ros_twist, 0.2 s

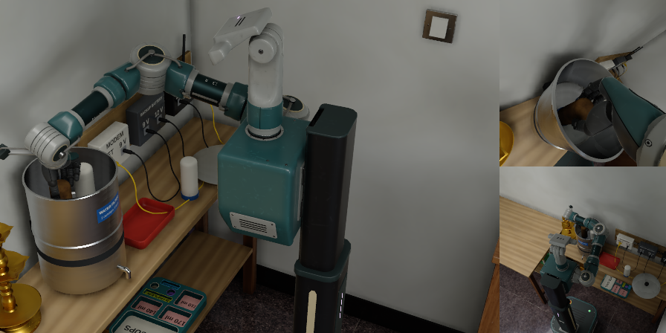R 539 87 283, -1 0 -100, 47 -88 0, 41, tips 16 19 124, 21 75 125, 3 76 125, -13 71 122, -27 73 109. Base. Camera -391 1258 1331, 29 -77 -56, -93 -36 1

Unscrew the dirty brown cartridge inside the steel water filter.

twist: {linear: {x: -0.007, y: 0.006, z: 0.002}, angular: {x: 0.03, y: -0.01, z: 1.97}}
gripper: {position: 0.027}
thumb: {thumb_x: -0.003, thumb_y: -0.020, thumb_z: 0.009}
index: {index_x: 0.002, index_y: 0.009, index_z: 0.003}
middle: {middle_x: 0.000, middle_y: 0.000, middle_z: 0.000}
ring: {ring_x: 0.000, ring_y: 0.000, ring_z: 0.000}
little: {little_x: 0.000, little_y: 0.000, little_z: 0.000}
cmd_vel: {linear: {x: 0.000, y: 0.000}, angular: {z: 0.00}}
